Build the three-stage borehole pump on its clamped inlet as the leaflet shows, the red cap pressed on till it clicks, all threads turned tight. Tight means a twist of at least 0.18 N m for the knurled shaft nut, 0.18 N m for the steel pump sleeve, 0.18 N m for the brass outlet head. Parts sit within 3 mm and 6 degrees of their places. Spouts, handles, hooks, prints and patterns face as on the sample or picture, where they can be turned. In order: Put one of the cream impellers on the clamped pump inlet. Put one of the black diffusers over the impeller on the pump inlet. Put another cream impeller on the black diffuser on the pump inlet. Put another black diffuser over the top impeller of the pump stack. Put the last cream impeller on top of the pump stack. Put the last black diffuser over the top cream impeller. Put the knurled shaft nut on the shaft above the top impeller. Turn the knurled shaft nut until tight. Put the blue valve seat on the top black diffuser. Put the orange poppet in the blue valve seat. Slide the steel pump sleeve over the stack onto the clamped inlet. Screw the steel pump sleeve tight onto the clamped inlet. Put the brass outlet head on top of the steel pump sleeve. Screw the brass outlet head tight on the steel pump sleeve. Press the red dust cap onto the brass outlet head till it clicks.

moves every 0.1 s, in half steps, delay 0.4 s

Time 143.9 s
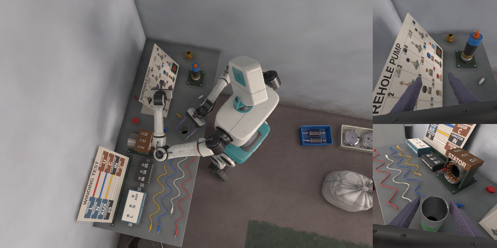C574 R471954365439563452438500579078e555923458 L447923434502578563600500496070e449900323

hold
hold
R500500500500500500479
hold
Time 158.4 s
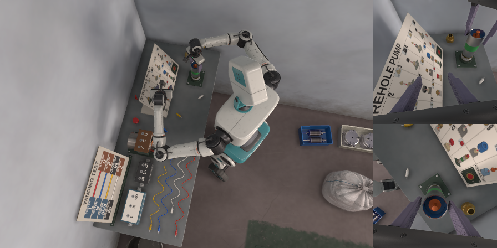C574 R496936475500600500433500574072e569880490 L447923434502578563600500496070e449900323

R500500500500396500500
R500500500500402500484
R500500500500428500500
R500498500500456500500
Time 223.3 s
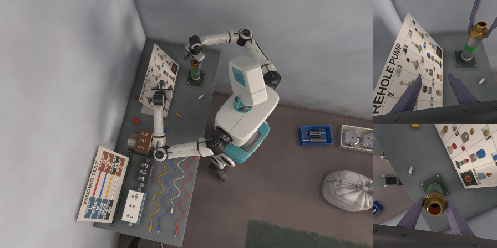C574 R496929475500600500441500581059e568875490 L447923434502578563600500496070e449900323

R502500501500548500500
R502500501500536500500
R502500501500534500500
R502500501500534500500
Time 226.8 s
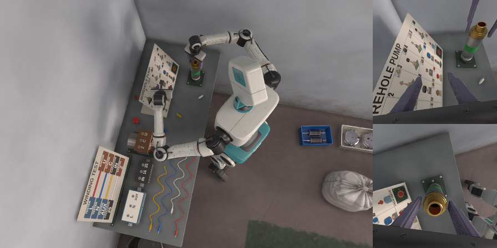C574 R496929475500600500586500449072e568876490 L447923434502578563600500496070e449900323

R500500500500398500500
R500500500499398502500
R500500500499396502500
R500500500500396500500
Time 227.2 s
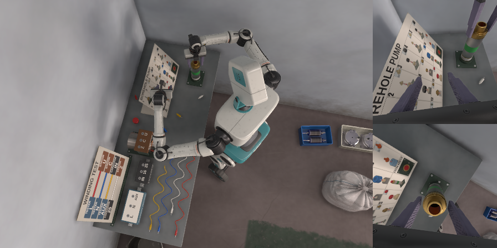C574 R496929475500600500597500526072e568875490 L447923434502578563600500496070e449900323

R500500500500396500500
R500500500500396500500
R502500501500396500500
R500500500500396500500
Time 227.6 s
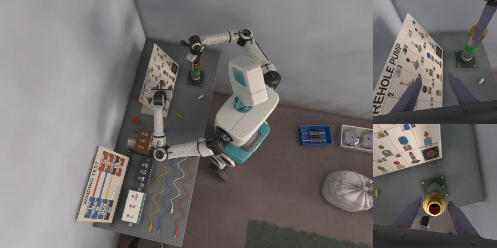C574 R496929475500600499550500587072e568875490 L447923434502578563600500496070e449900323

R500500500500398500500
R500500500500398500500
R500500500500396500500
R500500500500396500500
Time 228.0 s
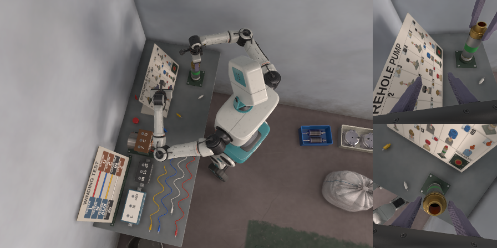C574 R496929475500600500473500596072e568875490 L447923434502578563600500496070e449900323

R500500500500396500500
R500500500500396500500
R500500500500398500500
R500500500500402500484
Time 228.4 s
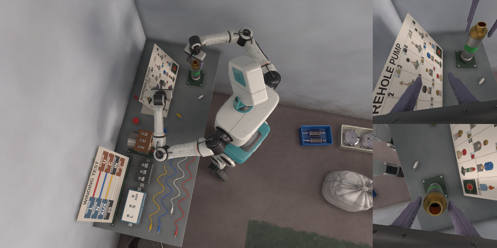C574 R496929475500600500412500548072e568875490 L447923434502578563600500496070e449900323

R500500500500426500500
R500500500500456500500
R500500500500480500500
hold
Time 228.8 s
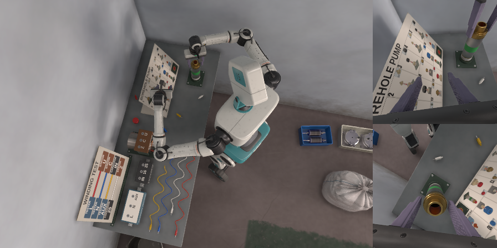C574 R496929475500600500404500472072e568874490 L447923434502578563600500496070e449900323

hold
R502500501500502500496
hold
hold
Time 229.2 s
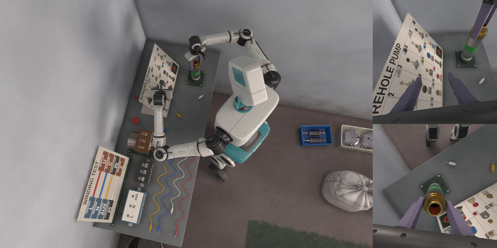C574 R496929475500600500422500437058e569874490 L447923434502578563600500496070e449900323

R500500500500544500500
R500500500500588500500
R502500501500602500500
R502500501500602500500
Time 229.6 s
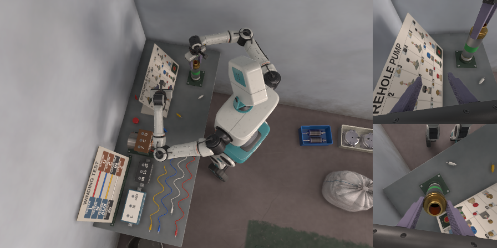C574 R496929475500600500422500438059e569874490 L446923434502578563600500496070e449900323

R502500501500604500500
R502500501500600500500
R502500501500574500500
R502500501500548500500
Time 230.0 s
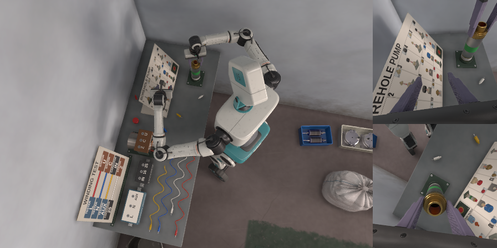C574 R496929475500600500400500495059e568875490 L447923434502578563600500496070e449900323

R502500501500536500500
R502500501500534500500
R502500501500534500500
R502500501500540500500
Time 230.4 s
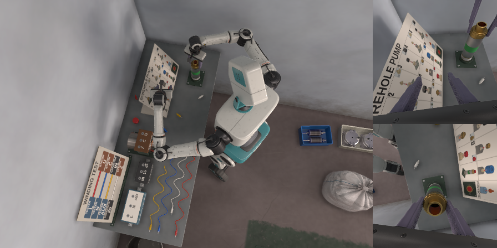C574 R496929475500600500417500555059e568875490 L447923434502578563600500496070e449900323

R502500501500564500500
R502500501500584500500
R502500501500572500500
R502500501500548500500e503492502
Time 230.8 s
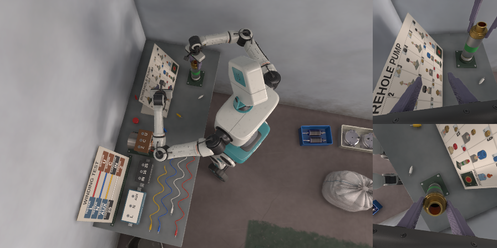C574 R496929475500600500435500576059e568875490 L447923434502578563600500496070e449900323

R502500501500536500500
R502500501500534500500
R502500501500534500500
R502500501500538500500
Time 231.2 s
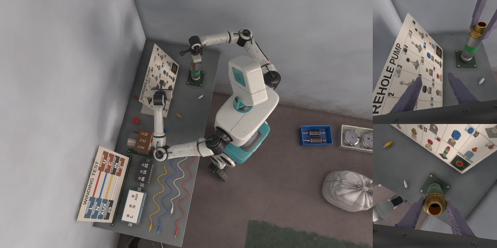C574 R496929475500600500481500598059e568875490 L447923434502578563600500496070e449900323

R502500501500562500500
R502500501500584500500
R502500501500572500500
R502500501500548500500
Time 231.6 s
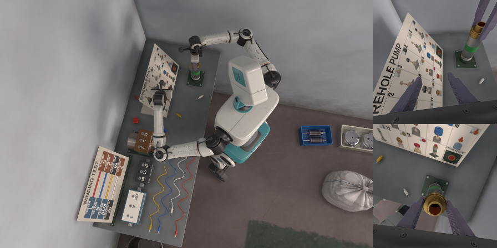C574 R496929475500600500508500600059e568874490 L447923434502578563600500496070e449900323

R502500501500538500500
R502500501500534500500
R502500501500534500500
R500500500500540500500
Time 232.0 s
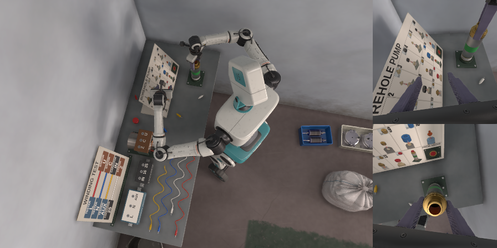C574 R496929475500600500556500583059e568875490 L447923434502578563600500496070e449900323

R500500500500564500500
R502500501500588500500
R502500501500600500500
R502500501500604500500
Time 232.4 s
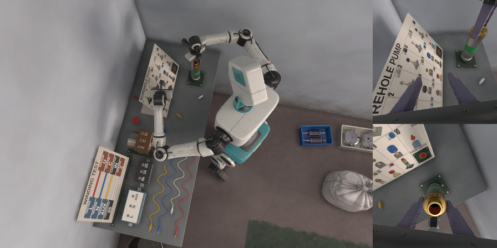C574 R496929475500600500577500564059e568875490 L447923434502578563600500496070e449900323

R500500500500604500500
R500500500500604500500
R500500500500604500500
R502500501500598500513
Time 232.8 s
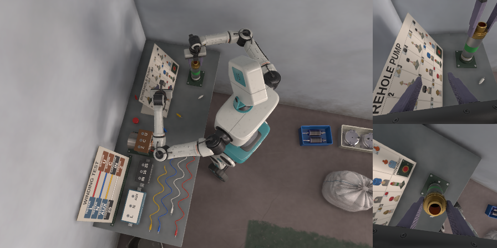C574 R496929475500600500600500502059e568875490 L446923434502578563600500496070e449900323

R502500501500572500500
R500500500500544500500
R500500500500520500500
hold
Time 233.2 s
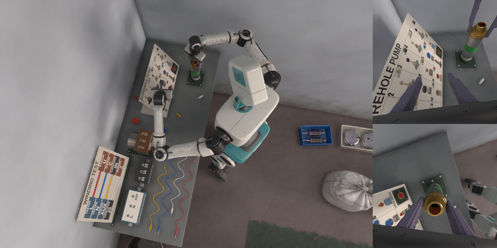C574 R496929475500600500572500430059e568876490 L447923434502578563600500496070e449900323

hold
hold
hold
R500500500500454500500
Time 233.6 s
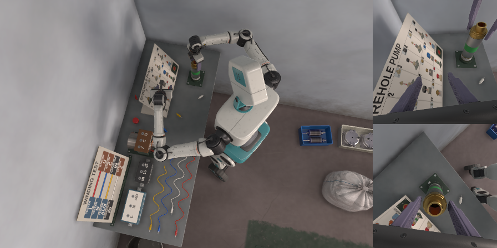C574 R496929475500600500549500413072e568876490 L447923434502578563600500496070e449900323

R500500500500410500500
R500500500500396500500
R500500500500394500500
R500500500500394500500
R500500500500394500500
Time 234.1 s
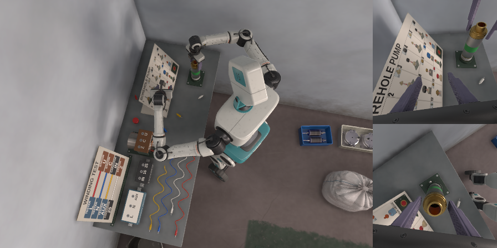C574 R496929475500600500568500427072e568876490 L447923434502578563600500496070e449900323

R500500500500394500500
R500500500499394502500
R500500500499394502500
R500500500502392501500
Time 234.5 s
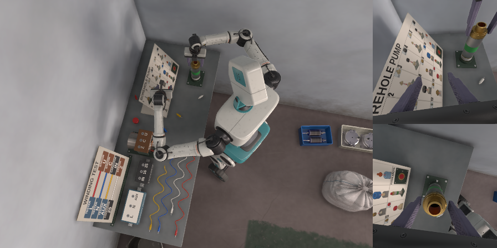C574 R496929475500600500600500499072e568876490 L447923434502578563600500496070e449900323

R500500500502392501500
R500500500500394500500
R500500500500394500500
R500500500500394500500
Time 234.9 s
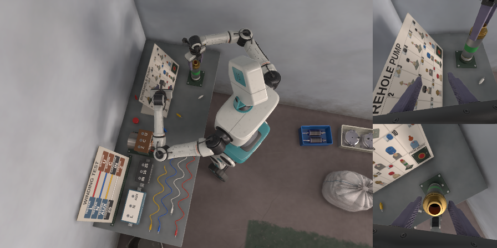C574 R496929475500600500570500572072e568875490 L447923434502578563600500496070e449900323

R500500500500394500500
R500500500500394500500
R500500500500394500500
R500500500500394500500
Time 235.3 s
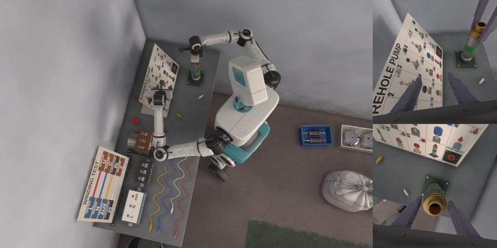C574 R496929475500600500495500600072e568875490 L447923434502578563600500496070e449900323

R500500500500394500500
R500500500500394500500
R500500500500394500500
R500500500500394500500
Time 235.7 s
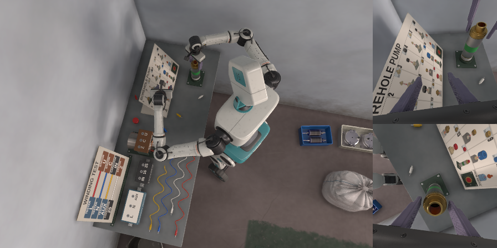C574 R496929475500600500424500565072e568875490 L447923434502578563600500496070e449900323

R500500500501394498500
R500500500501398498484
R500500500500426500500
R500500500500456500500
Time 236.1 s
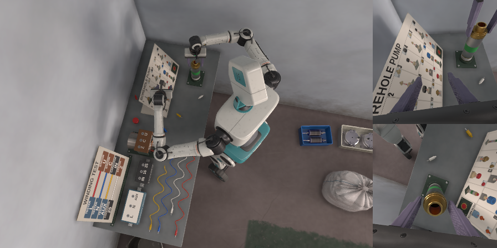C574 R496929475500600500400500490072e569875490 L447923434502578563600500496070e449900323

R500500500500480500500
hold
R502500501500500500500
R502500501500500500495
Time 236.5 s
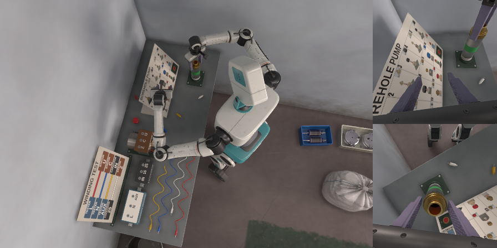C574 R496929475500600500426500432060e568874490 L447923434502578563600500496070e449900323

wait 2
R500500500500542500500
R500500500500586500500
R502500501500600500500
R502500501500594500500
R502500501500570500500
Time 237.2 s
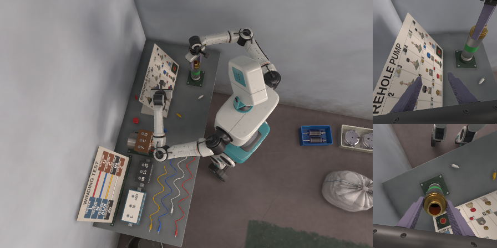C574 R496929475500600500430500428060e569874490 L447923434502578563600500496070e449900323

R502500501500546500500
R502500501500536500500
R502500501500532500500
R500500500500486500500
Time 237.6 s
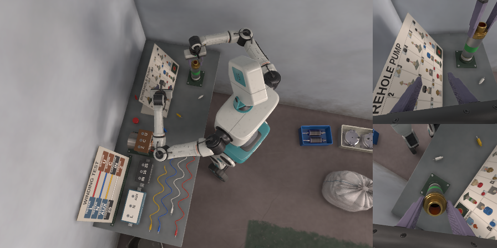C574 R496929475500600500401500488060e568875490 L447923434502578563600500496070e449900323

hold
hold
hold
hold
